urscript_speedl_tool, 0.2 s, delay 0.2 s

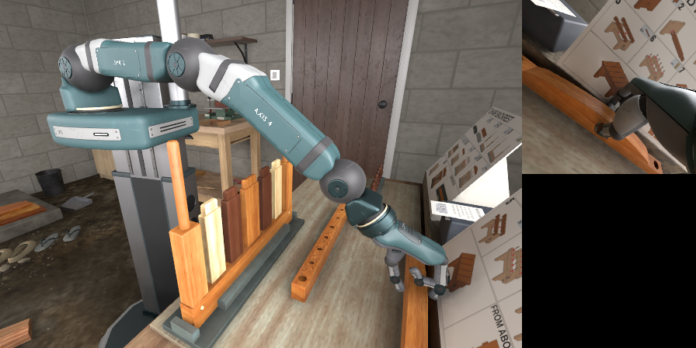R 268 352 352, 14 99 -3, 86 -14 -50, 21, tips 16 22 124, 16 72 125, 6 44 75. Base. Camera 1199, -1 34 94, 100 2 0

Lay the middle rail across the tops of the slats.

speedl(in_tool([0.000, 0.000, 0.000, 0.00, 0.00, 0.00]), a=5)
rq_move(218)
set_thumb([0.003, 0.005, 0.000])
set_index([0.003, -0.010, 0.000])
set_middle([0.000, 0.000, 0.000])
set_base([0.000, 0.000, 0.00])
